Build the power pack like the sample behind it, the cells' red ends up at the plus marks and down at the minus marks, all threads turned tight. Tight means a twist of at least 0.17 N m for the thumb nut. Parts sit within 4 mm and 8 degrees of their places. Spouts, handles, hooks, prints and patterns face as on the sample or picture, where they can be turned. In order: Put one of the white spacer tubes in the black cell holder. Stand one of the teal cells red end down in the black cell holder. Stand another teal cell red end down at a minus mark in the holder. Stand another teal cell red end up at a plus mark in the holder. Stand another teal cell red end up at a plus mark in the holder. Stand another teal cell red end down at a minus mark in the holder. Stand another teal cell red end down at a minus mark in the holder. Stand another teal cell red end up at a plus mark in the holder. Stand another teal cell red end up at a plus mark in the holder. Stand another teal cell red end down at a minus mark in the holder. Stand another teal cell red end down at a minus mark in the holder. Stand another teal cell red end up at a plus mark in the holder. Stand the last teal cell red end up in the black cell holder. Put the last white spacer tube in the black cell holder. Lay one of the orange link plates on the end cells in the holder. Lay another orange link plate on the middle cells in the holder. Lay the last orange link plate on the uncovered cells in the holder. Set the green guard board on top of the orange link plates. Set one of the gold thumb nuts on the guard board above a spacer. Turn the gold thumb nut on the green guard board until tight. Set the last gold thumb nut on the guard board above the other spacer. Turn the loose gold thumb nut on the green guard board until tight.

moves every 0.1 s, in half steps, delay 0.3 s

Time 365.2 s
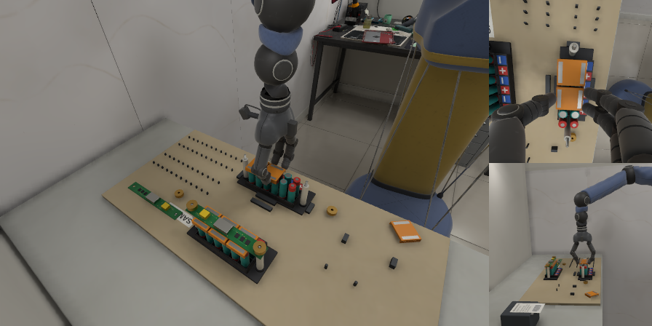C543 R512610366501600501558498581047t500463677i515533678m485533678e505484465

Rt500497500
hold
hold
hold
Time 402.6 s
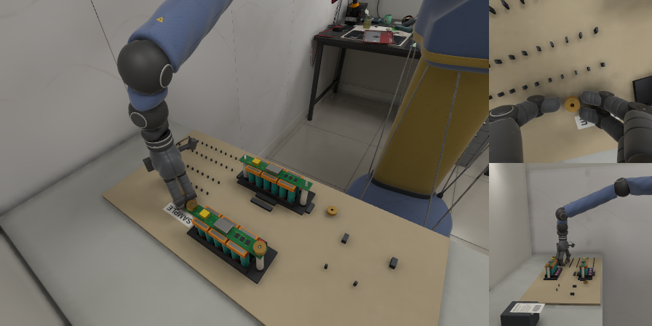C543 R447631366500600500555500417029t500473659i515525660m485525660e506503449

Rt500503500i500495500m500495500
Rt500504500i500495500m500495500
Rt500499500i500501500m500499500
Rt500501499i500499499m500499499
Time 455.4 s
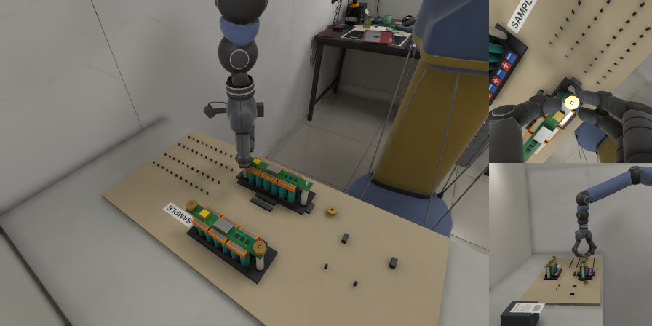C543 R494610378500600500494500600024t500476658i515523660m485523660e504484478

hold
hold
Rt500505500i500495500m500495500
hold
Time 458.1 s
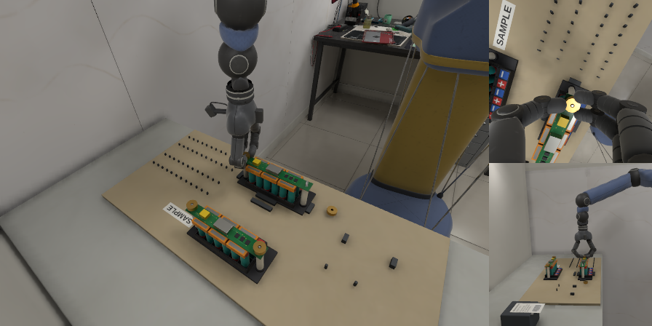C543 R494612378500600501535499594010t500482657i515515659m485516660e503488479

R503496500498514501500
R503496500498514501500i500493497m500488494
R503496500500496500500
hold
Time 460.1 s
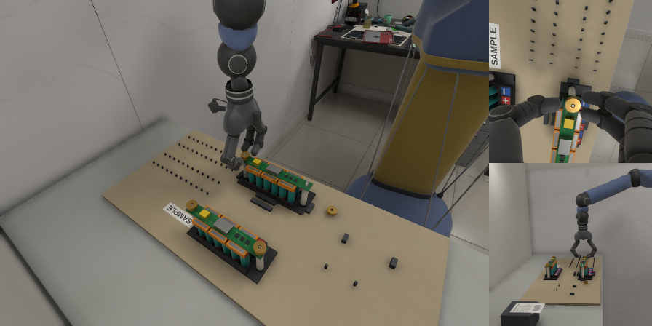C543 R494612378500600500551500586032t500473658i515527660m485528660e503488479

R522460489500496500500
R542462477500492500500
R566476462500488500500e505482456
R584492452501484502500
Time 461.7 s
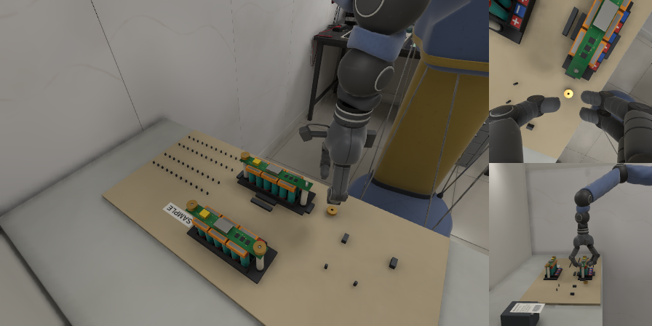C543 R544609347499600501520499598030t500473658i515525660m485526660e511483440

R503540500
R503520500
R503504500
hold
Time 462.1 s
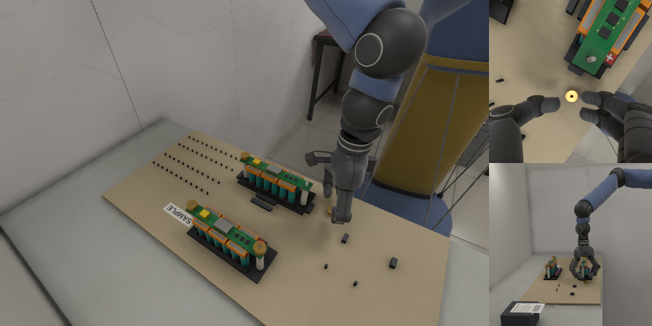C543 R547624345500600501518500598030t500473658i515525660m485526660e511490435

hold
hold
hold
hold
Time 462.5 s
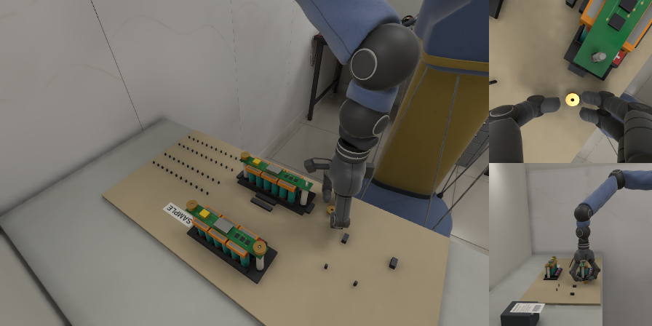C543 R547627345500600500518500598030t500473658i515525660m485526660e511492434

hold
R501500502
R501502502500498500500
R503508500
R503514500
R503516500
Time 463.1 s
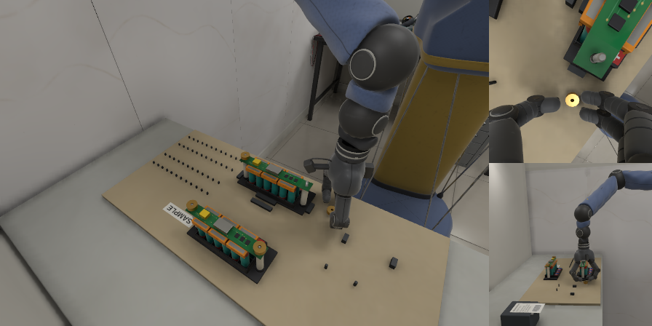C543 R547627345500600500518500598030t500473658i515525660m485526660e511492434

R503514500
R503508500
R501502502
R501502502
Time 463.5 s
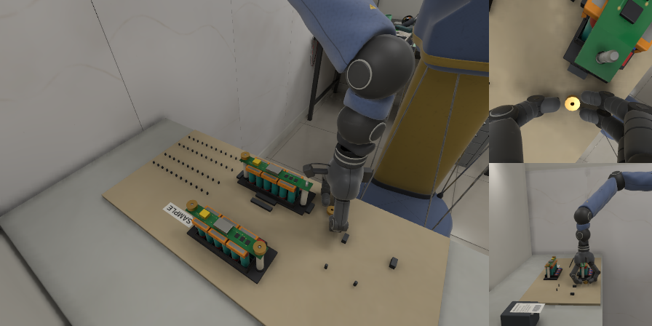C543 R547631345500600500518500598030t500473658i515525660m485526660e511494434

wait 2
Rt500504501i500496501m500496501
hold
Rt500504500i500495500m500495500
Rt500504500i500495500m500495500
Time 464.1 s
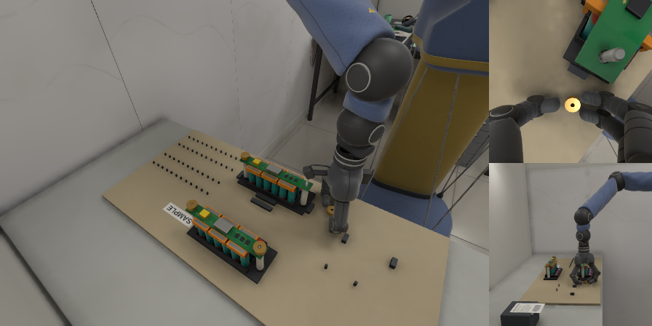C543 R547631345500600500518500598030t500473658i515525660m485526660e511494433

Ri500495500m500495500
Rt500503500i500495500m500495500
Rt500503500i500495500m500495500
Rt500504500i500495500m500495500
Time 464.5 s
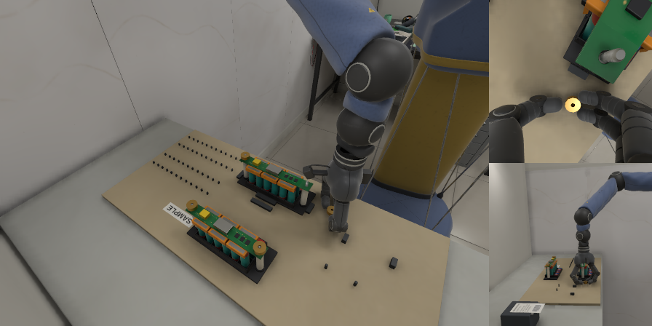C543 R547631345500600500518500598021t500476659i515520660m485521660e511494433

Rt500504500i500495500m500495500
Rt500499500i500495500m500499500
Rt500501499i500499499m500499499
Rt500504498i500498498m500497498
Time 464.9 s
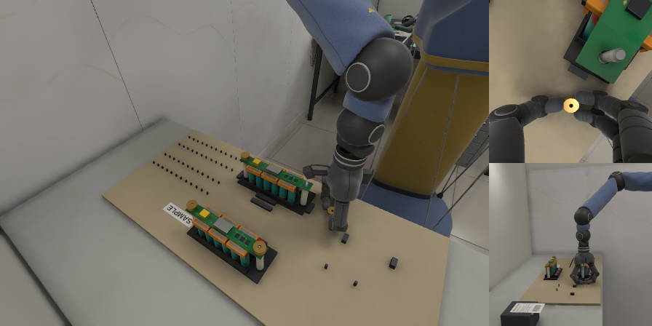C543 R547631345500600500518500598015t500479659i515516660m485516660e511494434

Rt500507497i500497498m500496498
Rt500506498
R501498502t500506498i500496499m500495499
R501492502e500496500
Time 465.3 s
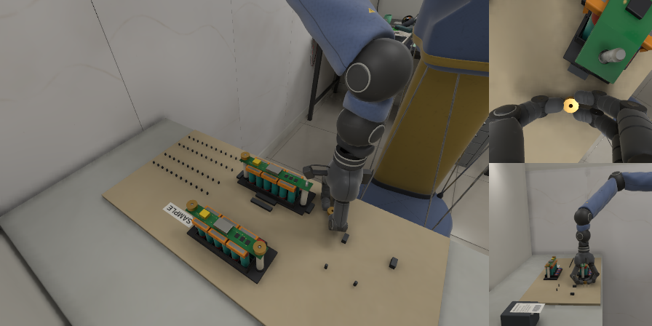C543 R547632345500600500518500598013t500480658i515515659m485515659e511495433

R501480502e500490503
R503464500e501480504
R504454502e500480507
R504450502e498482511
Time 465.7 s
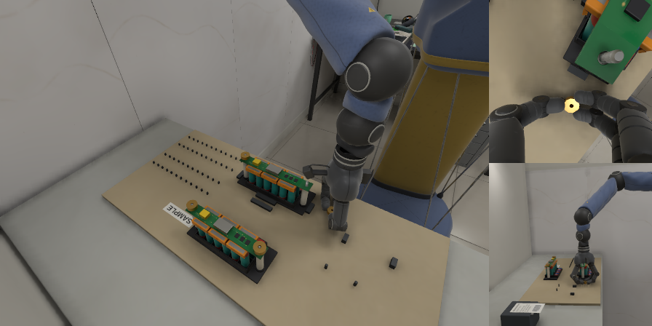C543 R546631345500600500518500598012t500480658i515515660m485515660e511494433

R501450502500496500500e498482511
R500452503502494499500e500476510
R498458504502488499500e500480510
R495466506500478500500e500484510
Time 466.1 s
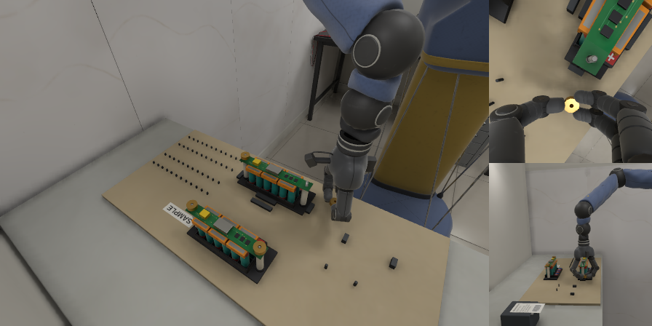C543 R547621346500600500517500598012t500481658i515515660m485515660e511489436

R491472509500470500500
R491476511500466500500
R489478513501462502500
R488478511501462502500
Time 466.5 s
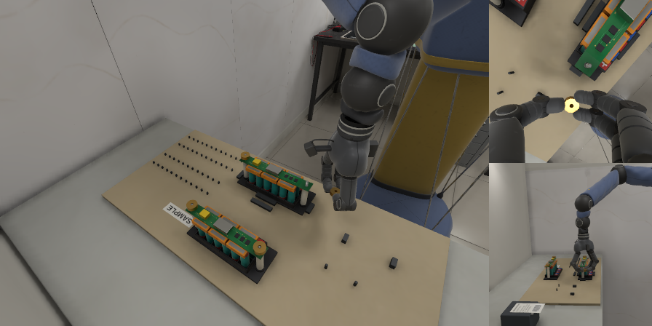C543 R545614346500600500504500600012t500481658i515515660m485515660e511484438

R490480510500464500500i500495498m500494497
R489482513500462500500
R489482513500462500500
R488484511500464500500e499486513
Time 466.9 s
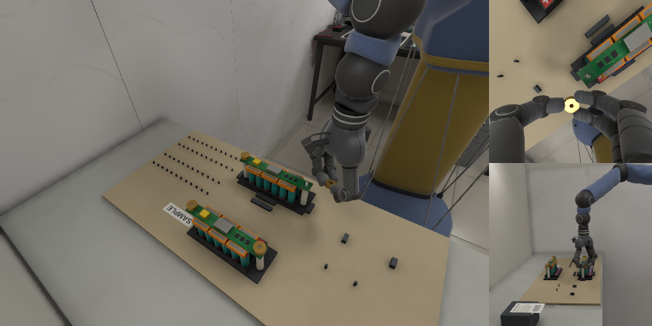C543 R542610349500600500477500597012t500481658i515515660m485515660e511480442

R488488511500464500500
R490490510500462500500
R491490511500462500500
R489492513500464500500
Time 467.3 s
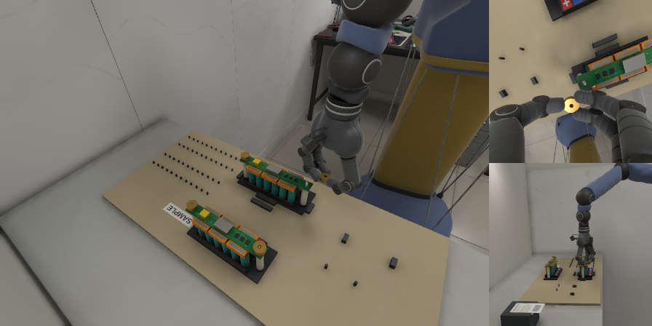C543 R539607351500600500450500587011t500480658i515514660m485515660e510477445

R488494514500464500500
R488496511501462502500
R490496510501462502500e499494506
R490494510500464500500e497498512
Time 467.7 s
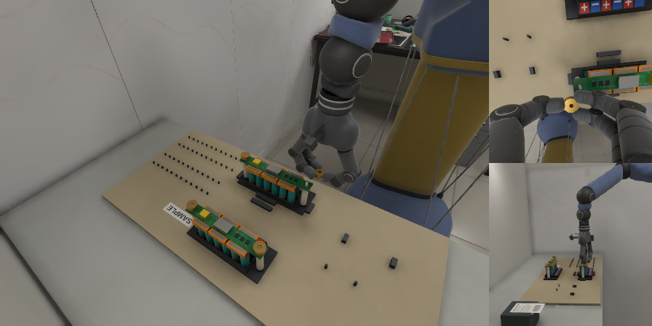C543 R537606354500600500428500569011t500480658i515514660m485515660e510476448

R491496511500468500500e490520520
R493502510500470500500e489530518
R495506506500478500500
R498506504500488500500
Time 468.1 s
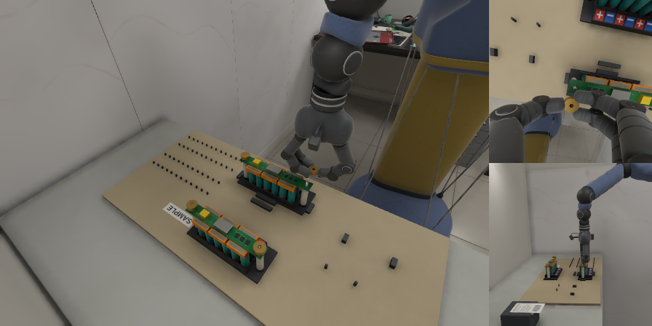C543 R534605356500600500410500544011t500480658i515514660m485515660e509476452

R501504502
hold
hold
hold
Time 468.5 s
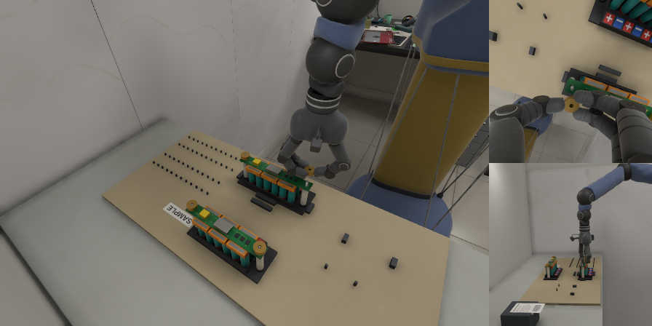C543 R532607357500600500406500534011t500480658i515514660m485515660e508478453

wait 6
R502496499
R501496494
R501496492t500504499m500494497
R500498490
R500498490
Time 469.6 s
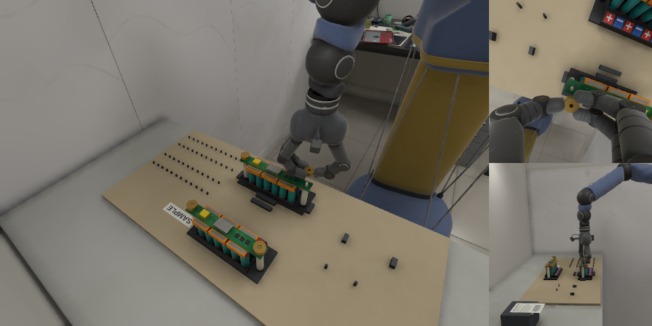C543 R532607357500600500406500534011t500480658i515514660m485515660e508478453

R499496488
R499496488
R500496490
R499496491
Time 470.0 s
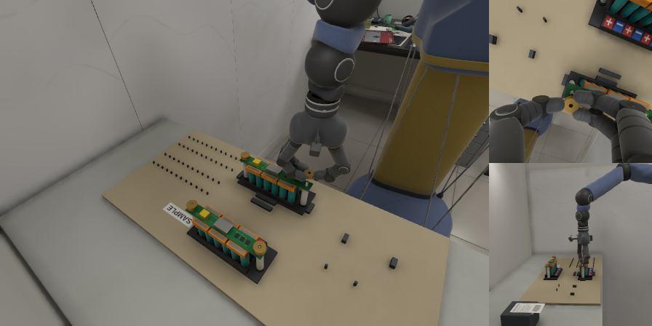C543 R532607355500600501406500534012t500480659i515514660m485514660e509478451

R499498496
hold
R504502502
R503504500
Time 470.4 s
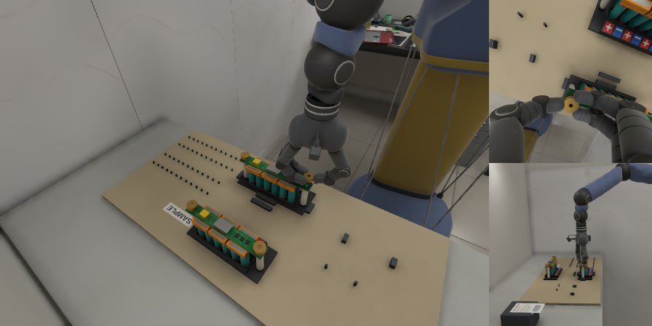C543 R531607352500600500406500534012t500480659i515514660m485514660e509478449

R503506500
R503506500
R503506500
R503504500
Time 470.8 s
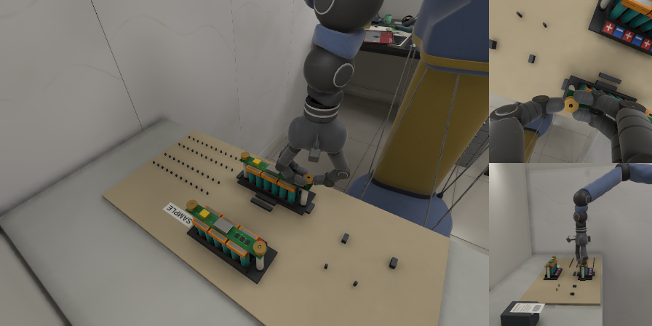C543 R531608352500600500406500534012t500480659i515514660m485514660e509479448

R504502502
R504502502t500504498i500498499m500497498
Ri500497499m500496498
R503494500t500505498i500496498m500495497
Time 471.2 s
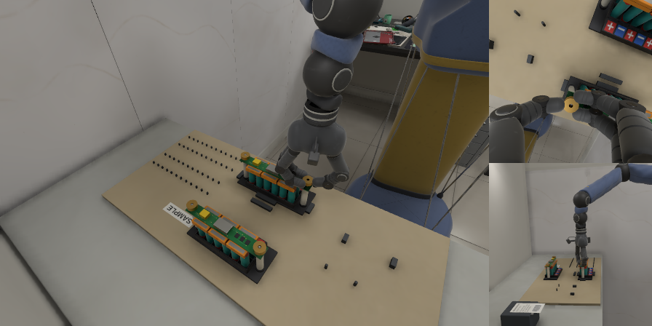C543 R531610352500600500406500534012t500480659i515514660m485514659e509480448

hold
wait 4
R504496499498510501500
R504496499498526501500
R503496498500556500500
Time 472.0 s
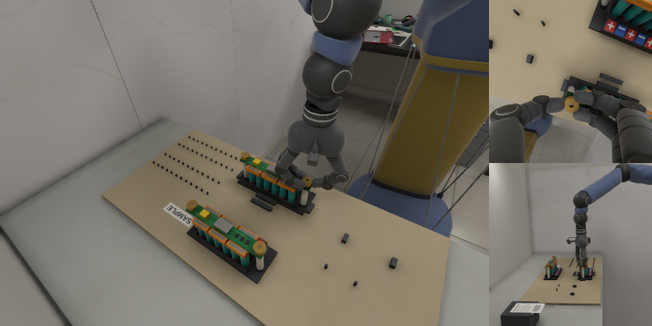C543 R531611352500600500406500534012t500480659i515514660m485515660e509480448

R503496498502582499500
R503496498500594500500e497518500
R502498499501596502500
R500496497501596502500
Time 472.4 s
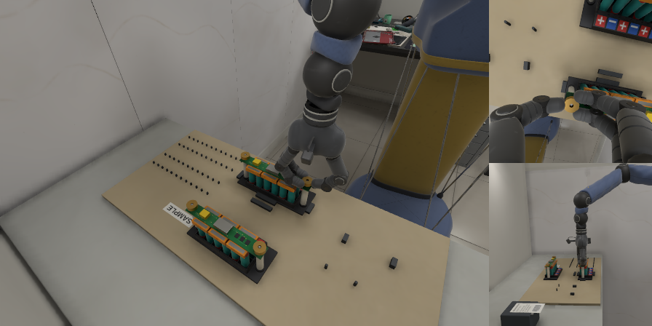C543 R531611352500600500420500560012t500480659i515514660m485515660e508483449

R500496497500596500500e497520500
R502498499500596500500
R502498499500596500500
R500498500500596500500e497520502
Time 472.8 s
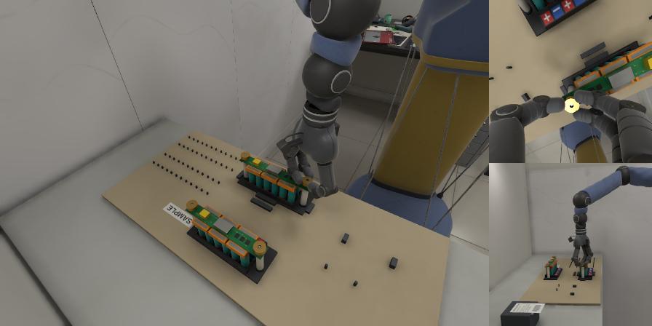C543 R530611352500600500471500596011t500481659i515514660m485515660e508486450

R500498500500596500500
R500496500501596502500
R500498500503596500500e497516502
R501498502502596499500
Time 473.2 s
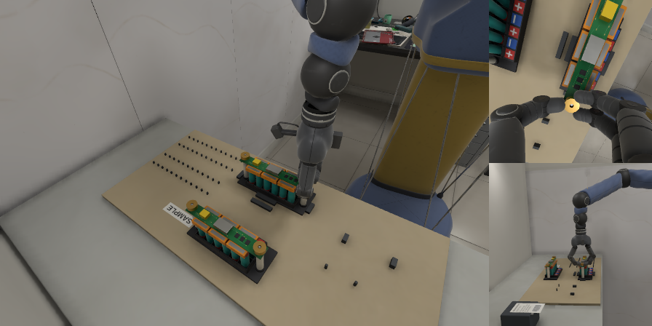C543 R530611352500600500541500591011t500481659i515514660m485515660e507489451

R501496502500594500500
R501498502500596500500e498514504
R502498503500596500500
R502498503500596500500
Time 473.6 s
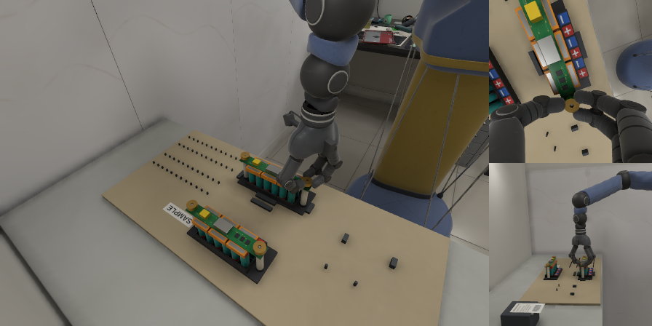C543 R530611352500600500591500541011t500481659i515514660m485515660e506493452

R502498503500596500500e498516504
R502498503502596499500
R502498503502596499500
R502498503501596502500e498514501
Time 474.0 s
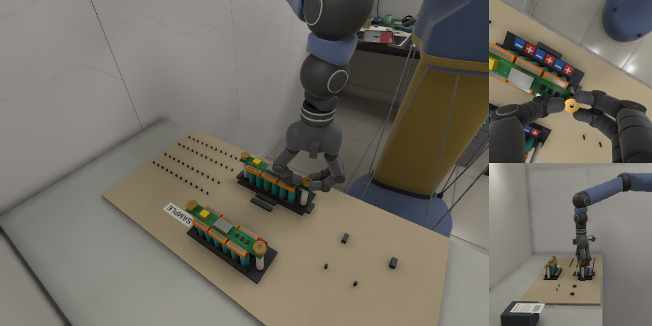C543 R530611353500600499596500471011t500481659i515514660m485515660e505496453

R504498502501596502500
R504498502500594500500
R504498502500596500500e498512504
R504498502500596500500
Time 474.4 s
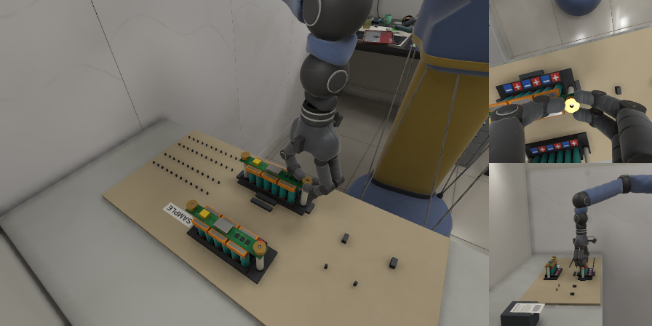C543 R530611353500600500552500415011t500481659i515515660m485515660e505498454

R506498501500596500500
R506498501500594500500e498514501
R506498501500594500500
R506498501500576500500
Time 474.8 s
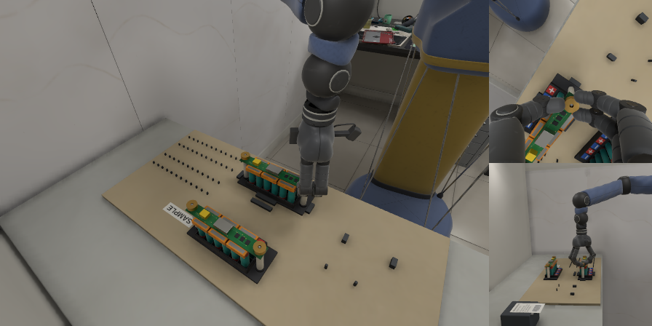C543 R530611353500600500483500402011t500481659i515514660m485515659e505501454

R506498501500540500500
hold
hold
R504498502500496500500t500504498m500496498e500490500
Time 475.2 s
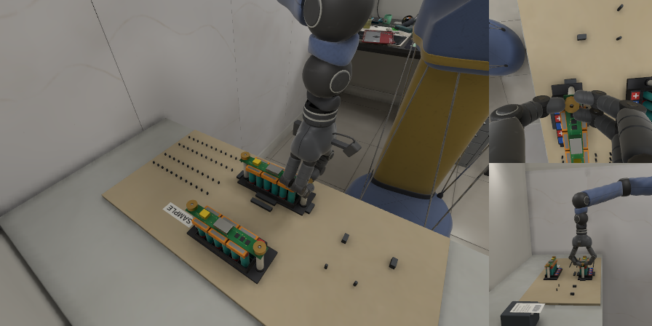C543 R530611353500600500426500433011t500481659i515514660m485515659e505503454

R504498502500494500500t500501499i500499499m500498499e502484496
R504496502500494500500t500499500i500501500m500501500
R504496502500492500500t500498500i500502500m500502500
R507494502500482500500t500497500i500503500m500503500
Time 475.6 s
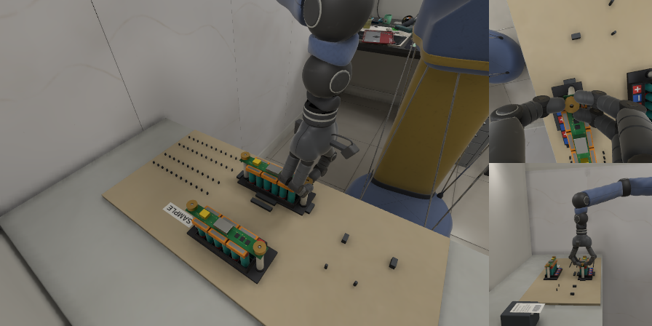C543 R530611353500600500423500436011t500481658i515514660m485515659e505501454

R508490504500468500500t500496500i500504500m500504500
R505492504500442500500i500506500m500505500
R503494500500418500500m500505500e500486500
R503496500498408501500i500504500
